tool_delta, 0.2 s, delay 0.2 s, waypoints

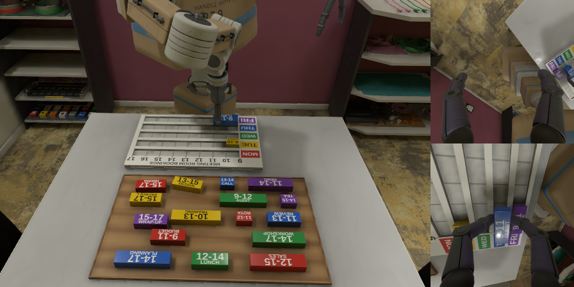R 13 599 878, 3 98 17, 3 -17 98, 23, tips 0 -20 145, 0 20 146. L 375 370 1068, 0 100 0, -67 0 -75, 126, tips 0 75 146, 0 -74 147. Base. Camera 661, 0 63 78, 100 0 0

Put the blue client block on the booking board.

R500496519500500500486t500524489i500464482 L500500500500500500500 B500500501
